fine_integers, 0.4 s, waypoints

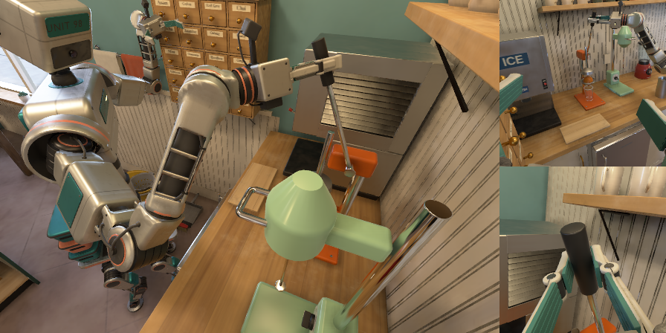R 648 -559 622, 99 6 9, 3 -94 34, 24. L 424 227 564, 35 -93 -7, -90 -32 -29, 144. Camera 307 -945 752, 31 70 -64, 92 -39 2
64811,-55860,62215,19386,4099,21558,2423,42419,22667,56362,14158,-13277,16238,14400

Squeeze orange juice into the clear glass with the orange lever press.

60066,-50942,57403,15830,6030,21726,7,42421,22604,56374,14165,-13270,16253,14400
